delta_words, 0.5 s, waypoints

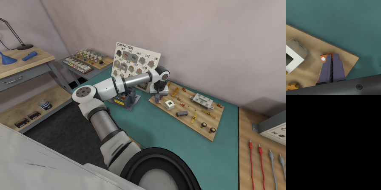R 98 511 425, 0 100 1, -100 0 3, 3. Base. Head 20 47. Camera 551, 0 73 68, 100 0 0

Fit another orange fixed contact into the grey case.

R left 22 up 59 ccw 7 close 3 B500500500
